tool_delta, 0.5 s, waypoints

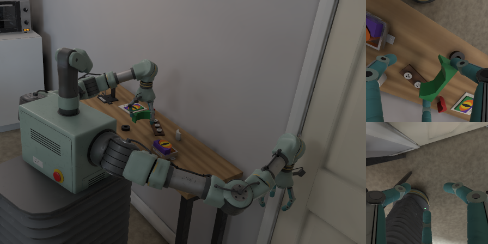R 428 878 1153, -3 100 2, -12 1 -99, 70, tips 0 -43 147, 38 22 147, -37 22 147. L -93 866 1714, 0 100 0, -99 0 -11, 110, tips 0 56 145, 60 -35 146, -55 -33 146. Base. Camera 971, 5 46 89, 99 -11 0

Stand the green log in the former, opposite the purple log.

R500500500500500500501t500500500i499500500m500500500 L563461499500500573485t500490499i501500500m511513500 B500500500
